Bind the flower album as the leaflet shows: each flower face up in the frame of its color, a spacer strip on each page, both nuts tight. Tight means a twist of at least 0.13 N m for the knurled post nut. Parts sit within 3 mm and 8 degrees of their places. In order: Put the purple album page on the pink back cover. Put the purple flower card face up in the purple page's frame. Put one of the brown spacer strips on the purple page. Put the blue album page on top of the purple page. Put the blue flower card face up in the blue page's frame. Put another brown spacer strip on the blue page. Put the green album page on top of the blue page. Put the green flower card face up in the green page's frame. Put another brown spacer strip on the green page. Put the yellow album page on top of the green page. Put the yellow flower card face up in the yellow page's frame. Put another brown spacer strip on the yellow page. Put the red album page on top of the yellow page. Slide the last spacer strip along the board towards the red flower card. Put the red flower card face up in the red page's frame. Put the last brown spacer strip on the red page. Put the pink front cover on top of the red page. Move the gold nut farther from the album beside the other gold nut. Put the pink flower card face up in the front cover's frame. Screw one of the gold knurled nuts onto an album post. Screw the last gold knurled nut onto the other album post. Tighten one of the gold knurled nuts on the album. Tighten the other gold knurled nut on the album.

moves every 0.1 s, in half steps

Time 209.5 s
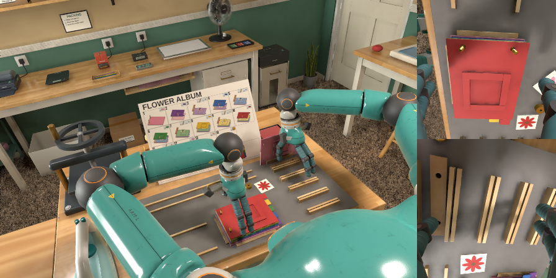C536 R557676444511598483556480419120t500431645i512567647m488568647e617614419 L500670393503600503466498594126t500575646i512427646m488427647e431606359

R596504538498506499500
R575504530500506500500
R551502520
R524502510
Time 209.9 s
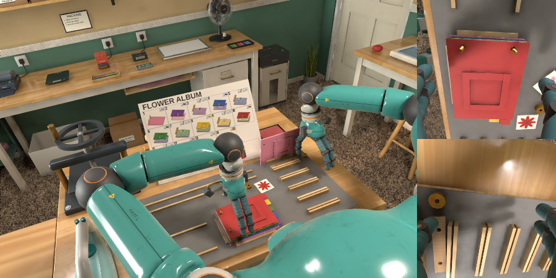C536 R574676450510598482553479418120t500431645i512567647m488568647e627613416 L500670393503600503466498594126t500575646i512427646m488427647e431606359

hold
hold
R500500500
hold
R498506496501500498500
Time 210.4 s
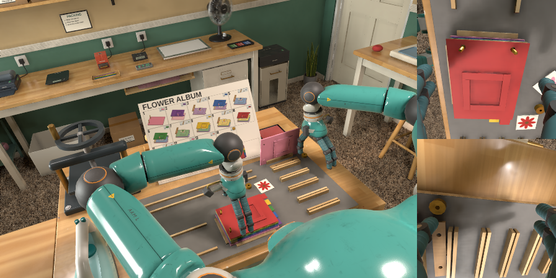C536 R574676451511598482553479418120t500431645i512567647m488568647e627613416 L500670393503600503466498594126t500575646i512427646m488427647e431606359

R494512491
R495516492501502498500
R499516497
R500514500
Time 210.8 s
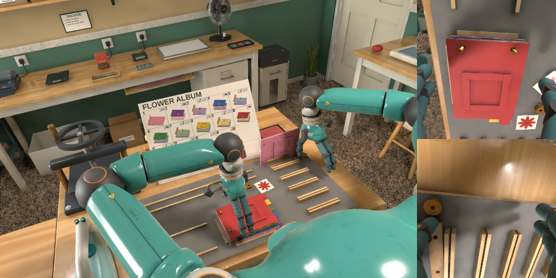C536 R574679450512598483552479417120t500431645i512567647m488568647e627614416 L500670393503600503466498594126t500575646i512427646m488427647e431606359

R498510499
R497504498
R491502495
R479500489
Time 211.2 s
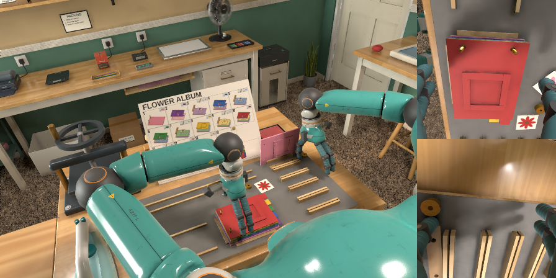C536 R573681449512598483552479417120t500431645i512567647m488568647e627615416 L500670393503600503466498594126t500575646i512427646m488427647e431606359

R467500485
R460500480
R457500478
R459500482
